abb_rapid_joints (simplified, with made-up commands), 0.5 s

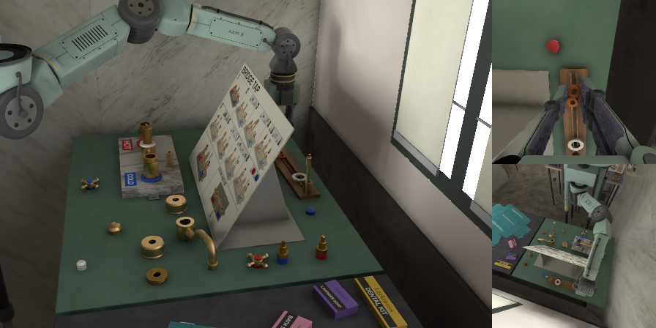R joints -40 112 128 58 -130 -74 86, 858 204 826, 0 1 -100, 100 1 0, 20. Torso joints 613. Base. Camera 427 -1116 1456, 22 86 -46, 97 -24 2
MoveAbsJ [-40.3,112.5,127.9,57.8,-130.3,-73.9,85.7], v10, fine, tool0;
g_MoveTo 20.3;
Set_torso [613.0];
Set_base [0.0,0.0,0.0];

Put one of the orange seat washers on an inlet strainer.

MoveAbsJ [-50.1,110.2,117.4,61.9,-121.6,-77.5,86.3], v150, fine, tool0;
g_MoveTo 15.8;
Set_torso [612.0];
Set_base [-0.1,0.0,0.0];
